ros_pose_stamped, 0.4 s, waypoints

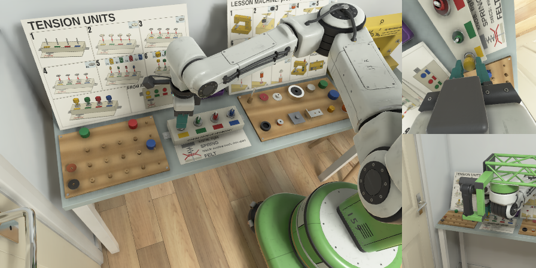R 565 -397 66, 0 0 -100, 21 98 0, 32. Base. Camera 722 42 704, -26 -49 -83, -95 30 12
pose: {position: {x: 0.5645, y: -0.3971, z: 0.0657}, orientation: {x: -0.103, y: -0.995, z: -0.002, w: 0.001}}
gripper: {position: 0.0317}
base: {forward: 0.0000, left: 0.0000, turn_left: 0.000}

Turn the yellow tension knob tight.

pose: {position: {x: 0.5640, y: -0.3973, z: 0.0664}, orientation: {x: -0.101, y: -0.995, z: -0.002, w: 0.002}}
gripper: {position: 0.0179}
base: {forward: -0.0002, left: -0.0001, turn_left: 0.000}
